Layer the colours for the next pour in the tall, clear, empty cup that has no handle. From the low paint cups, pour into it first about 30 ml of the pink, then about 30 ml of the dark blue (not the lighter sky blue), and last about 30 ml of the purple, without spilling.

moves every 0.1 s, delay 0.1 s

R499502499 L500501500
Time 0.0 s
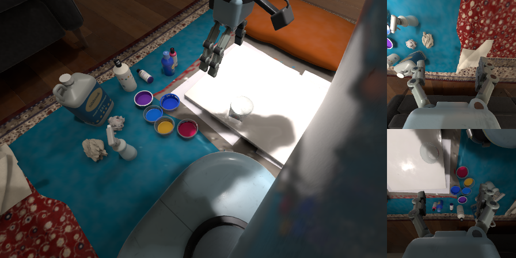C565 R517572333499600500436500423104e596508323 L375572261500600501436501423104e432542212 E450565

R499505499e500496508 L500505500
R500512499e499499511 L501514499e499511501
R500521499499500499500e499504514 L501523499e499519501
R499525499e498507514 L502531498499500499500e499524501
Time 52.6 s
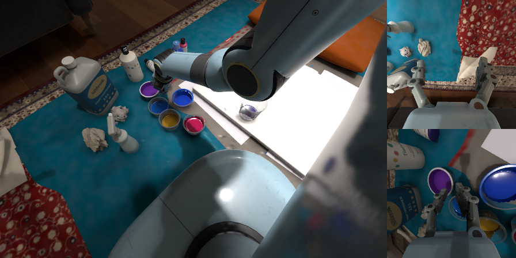C565 R461645367467589532587542474020e524549303 L382582268504600497431500428104e435548217 E454565

R494516505
R495513505
R497510504
R498508503
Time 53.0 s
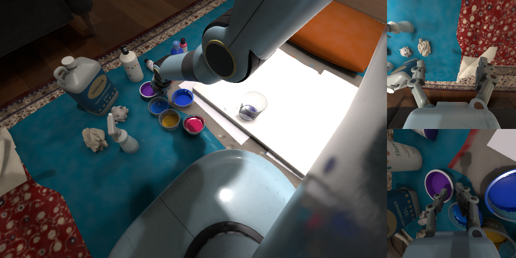C565 R459650369467589532587542474020e517546309 L382582268504600497431500428104e435548217 E454565

R498507502
R498506502
R498505502
R498505502
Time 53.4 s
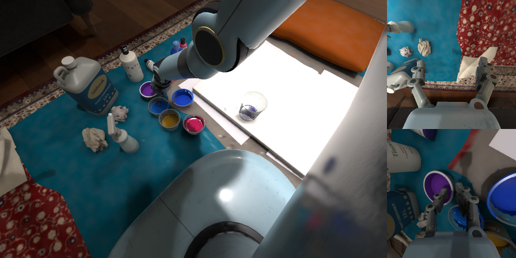C565 R458652369467589532587542474020e515544312 L382582268504600497431500428104e435548217 E454565

R498505502
hold
R499505501
hold
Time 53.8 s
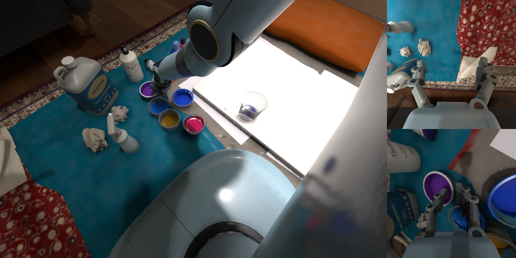C565 R458652370467589532587542474020e513544313 L382582268504600497431500428104e435548217 E454565

R498504502
hold
hold
hold
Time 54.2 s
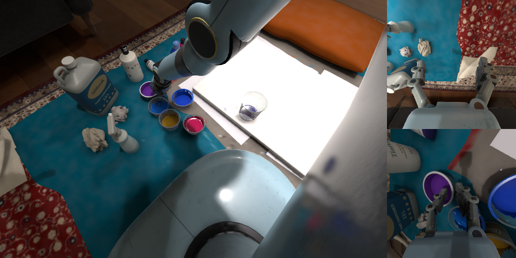C565 R458653370467589532587542474020e513543314 L382582268504600497431500428104e435548217 E454565

R499504501500500501480
hold
hold
hold
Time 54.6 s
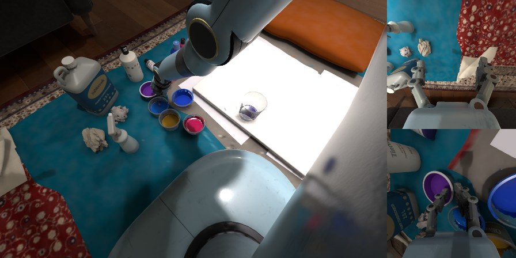C565 R458653370466588532587543474009e513543313 L382582268504600497431500428104e435548217 E454565

R499504502
hold
hold
hold
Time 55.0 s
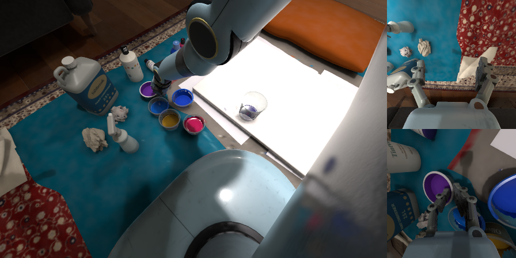C565 R458653370466588532587543474008e513543314 L382582268504600497431500428104e435548217 E454565

hold
hold
R499503501
R500502501
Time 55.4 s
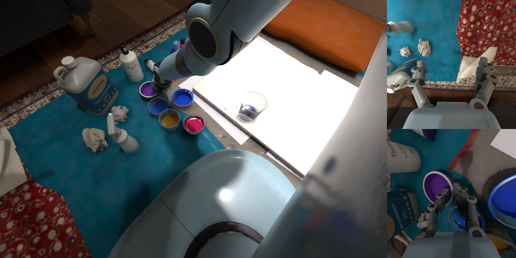C565 R458653370466588532587543474008e513544313 L382582268504600497431500428104e435548217 E454565

R501501502
R503501503500500500500
R506502503
R509502502
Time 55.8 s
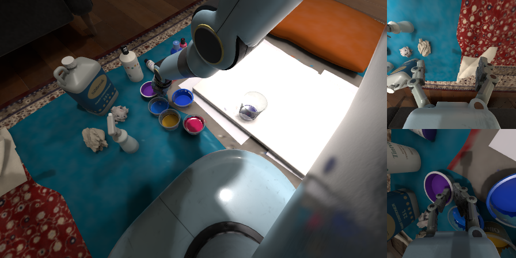C565 R459652370466589532587542474008e516545311 L382582268504600497431500428104e435548217 E454565

R511503502
R511503503
R510504502
R508504502
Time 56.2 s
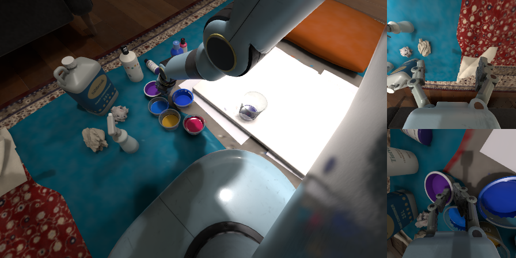C565 R464652371466588532587543474008e521547310 L382582268504600497431500428104e435548217 E454565

R506505502
R504506502
R502506501499500499516
hold
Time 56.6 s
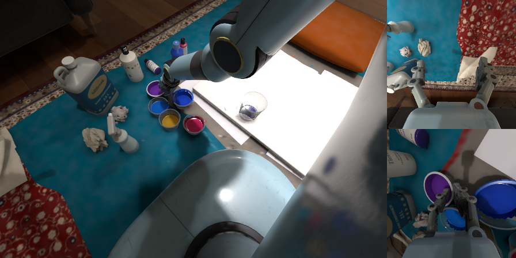C565 R466653371466588532586543474008e522547310 L382582268504600497431500428104e435548217 E454565

hold
hold
hold
hold
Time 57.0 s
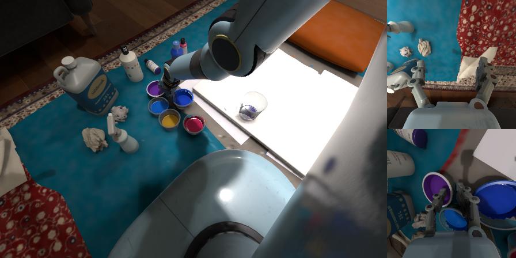C565 R466653371467589532587542474024e522547310 L382582268504600497431500428104e435548217 E454565

hold
hold
R498504502
hold
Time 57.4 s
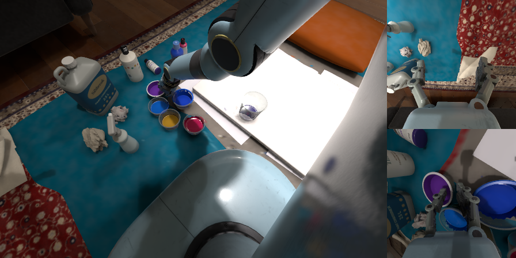C565 R466653371467589532587542474024e521546311 L382582268504600497431500428104e435548217 E454565

hold
R499503501
hold
hold
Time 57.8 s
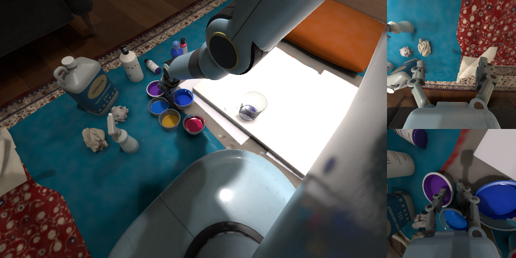C565 R466653371467589532587542474024e521546311 L382582268504600497431500428104e435548217 E454565

R499504501500501500500
R498504501499502500500
R498505500498503499500
R498505500498504499500
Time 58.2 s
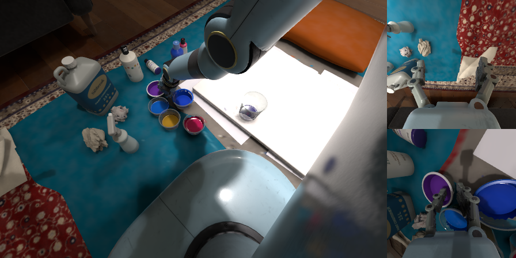C565 R465654371467589531586542472024e519546312 L382582268504600497431500428104e435548217 E454565

R498506500498504499500
R497506500498504499500
R497505500498504499500
R498505500498503499500
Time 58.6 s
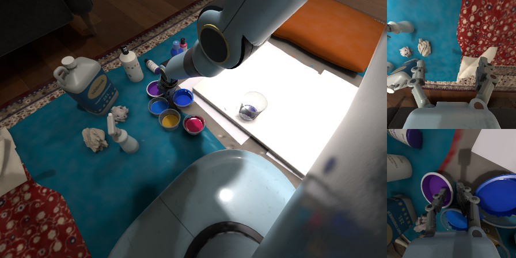C565 R465655370471591531585539465024e516544313 L382582268504600497431500428104e435548217 E454565

R498505501
hold
hold
R499504501500501500476
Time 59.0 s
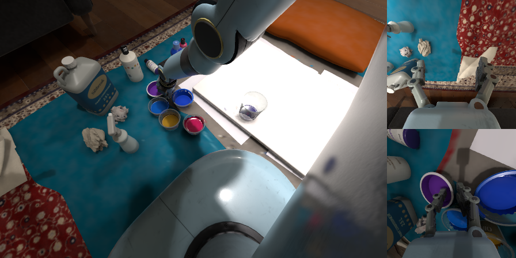C565 R465655370472591530585538463024e515544314 L382582268504600497431500428104e435548217 E454565

hold
hold
hold
hold
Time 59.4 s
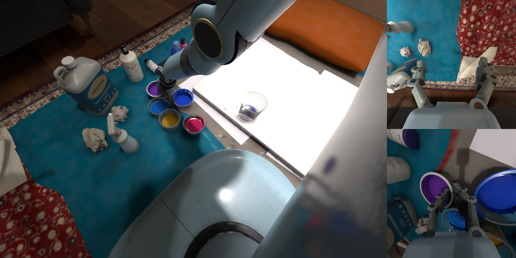C565 R465655370472591530584538462004e515544314 L382582268504600497431500428104e435548217 E454565

hold
hold
hold
hold
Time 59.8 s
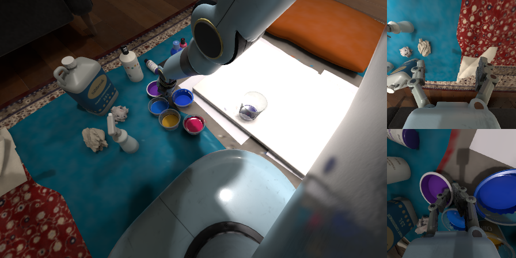C565 R465655370472591530584538462004e515544314 L382582268504600497431500428104e435548217 E454565

R499502501
R499501501
R498500502
R498499502
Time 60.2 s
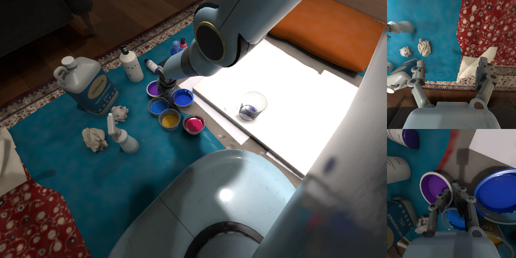C565 R465654370472591530584538462004e516545313 L382582268504600497431500428104e435548217 E454565

R499498501
R500497501500500500500
R499493502
R499490501
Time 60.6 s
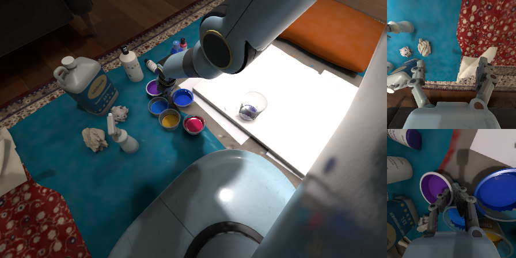C565 R465652370473591530585538462004e520546310 L382582268504600497431500428104e435548217 E454565

R500485499
R502480498
R502479497
R502481497
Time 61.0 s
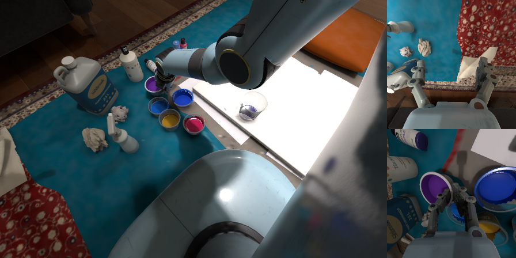C565 R465644369473591530585538462004e528549303 L382582268504600497431500428104e435548217 E454565

R502486498
R501491500
R500496500
hold
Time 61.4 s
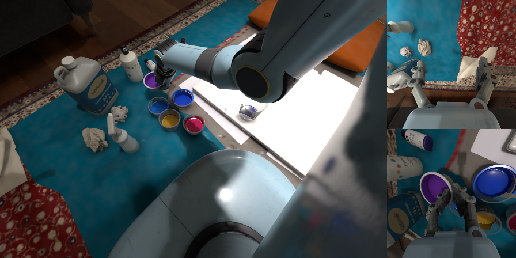C565 R466638368473591530585538462004e531550300 L382582268504600497431500428104e435548217 E454565

hold
hold
R500501501
hold
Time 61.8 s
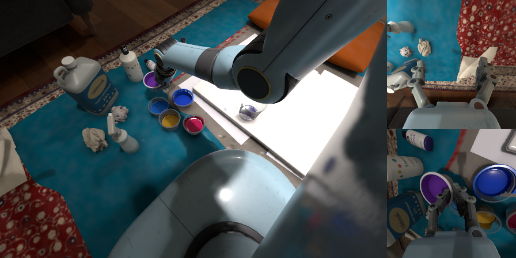C565 R466638368473591530585538462004e531550300 L382582268504600497431500428104e435548217 E454565

R501500501
hold
hold
hold
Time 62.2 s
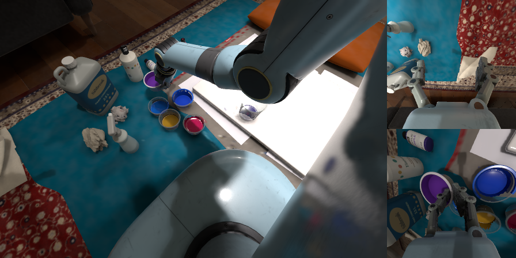C565 R466637368472591530585538462004e532550300 L382582268504600497431500428104e435548217 E454565

R503499499
R508496497
R515493495
R521491493
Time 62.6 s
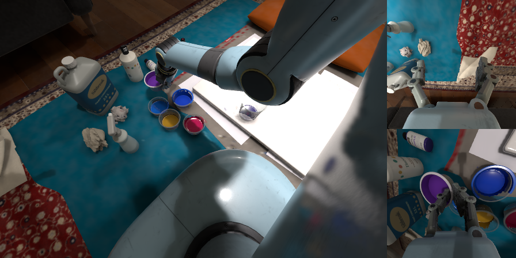C565 R469636367473591530585538462004e536551297 L382582268504600497431500428104e435548217 E454565

R529487490499501499500
R535484488
R538482487
R540482487500501499500
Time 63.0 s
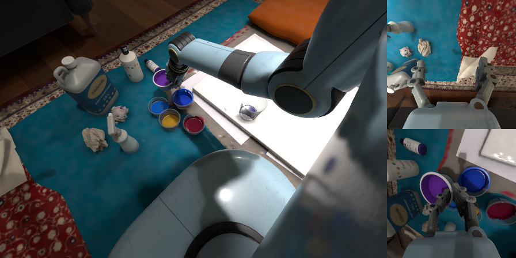C565 R482629363474592529585537461004e553550291 L382582268504600497431500428104e435548217 E454565

R541482487499501499500
R541482486499501499500
R542485486499501499500
R542488486
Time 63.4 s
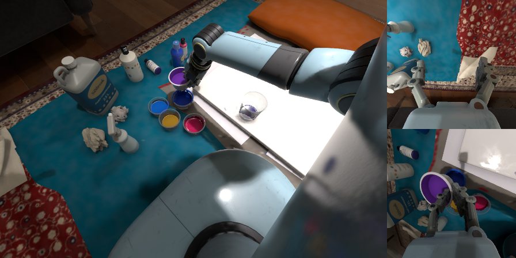C565 R500621357476593529585535460004e573544288 L382582268504600497431500428104e435548217 E454565

R543492485499501499500
R544494485
R545498485499501499500
R545500485499501499500
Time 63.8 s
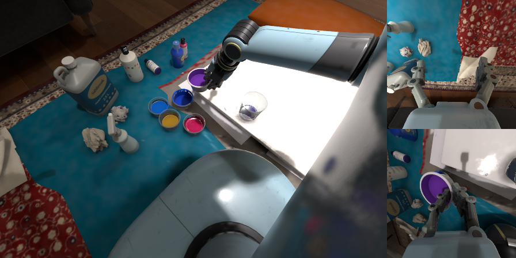C565 R519617350477593528584533458004e592532289 L382582268504600497431500428104e435548217 E454565

R545501485
R546501485499501499500
R546501484499502499500
R545501484
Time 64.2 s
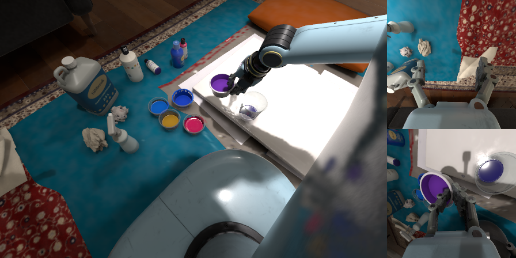C565 R539617344479594527584532456004e606516292 L382582268504600497431500428104e435548217 E454565

R544502485500501499500
R544502485499501498500
R541501486498501496500
R537501488497501495500
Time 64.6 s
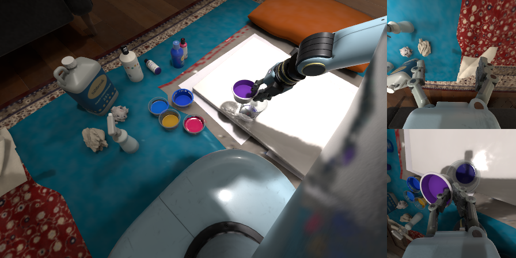C565 R559617337482595527584529454004e614502295 L382582268504600497431500428104e435548217 E454565

R531501490497501494500
R526501492496500493500
R519500494496500493500
R513500496496500493500
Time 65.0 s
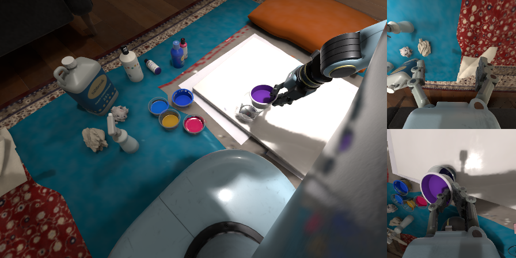C565 R572617333491597522586519452004e616496300 L382582268504600497431500428104e435548217 E454565

R508501497497500494500
R505502499
R503502500500500499500
R501502500500500499500
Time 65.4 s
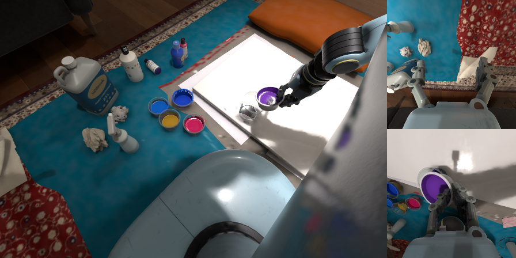C565 R575616332497598518587512451004e616495301 L382582268504600497431500428104e435548217 E454565

hold
hold
hold
hold
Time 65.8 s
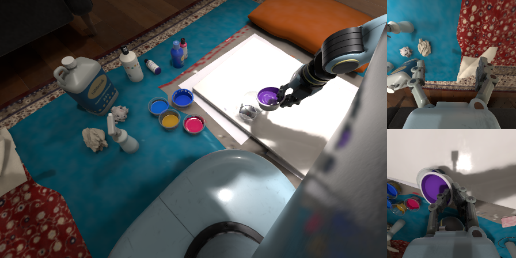C565 R575616332498598518587511451004e616495301 L382582268504600497431500428104e435548217 E454565

hold
R500503500
hold
hold
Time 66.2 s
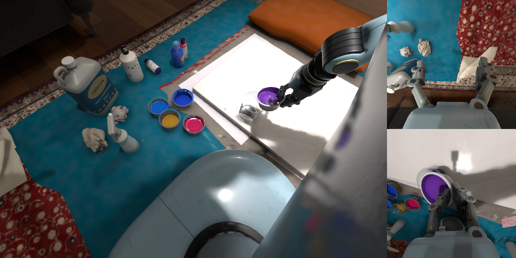C565 R575616332498598518587511451004e616496300 L382582268504600497431500428104e435548217 E454565

hold
hold
hold
hold
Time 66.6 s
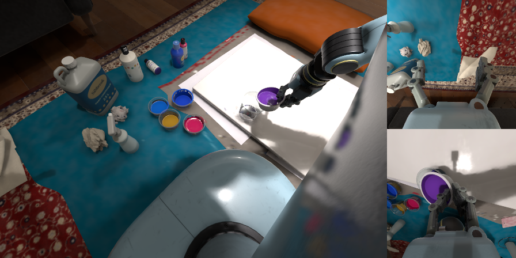C565 R575616332498598518587511451004e616496300 L382582268504600497431500428104e435548217 E454565

hold
hold
hold
hold
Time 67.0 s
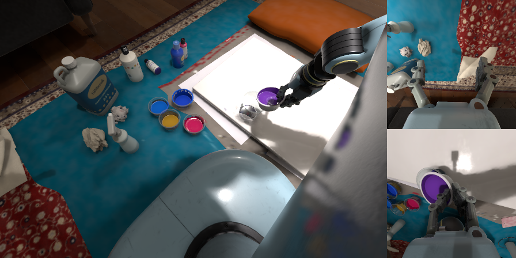C565 R575616332498598518587511451004e616496300 L382582268504600497431500428104e435548217 E454565

hold
hold
R499501500499500499500
R499500501498500497500
